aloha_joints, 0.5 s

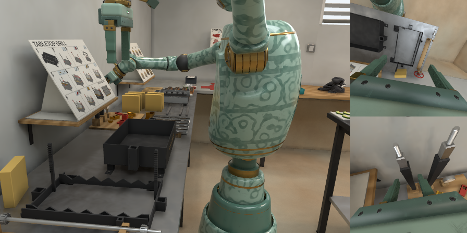R joints 73 44 -66 73 -148 55 20, 723 -339 222, 77 1 -64, 1 -100 0, 48. L joints -1 135 12 103 164 -99 49, 400 388 434, 0 0 -100, 0 100 0, 110. Torso joints 342. Base. Camera 186 1104 484, 9 -96 -27, -99 -10 3
[-0.013, 2.357, 0.218, 1.801, 2.868, -1.725, 0.848, 1.00, 1.278, 0.763, -1.151, 1.269, -2.590, 0.965, 0.342, 0.44, 0.342, 0.000, 0.000, 0.000]

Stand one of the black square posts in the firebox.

[-0.012, 2.357, 0.218, 1.801, 2.868, -1.725, 0.848, 1.00, 1.277, 0.641, -1.140, 1.037, -2.530, 0.854, 0.263, 0.44, 0.342, 0.000, 0.000, 0.000]
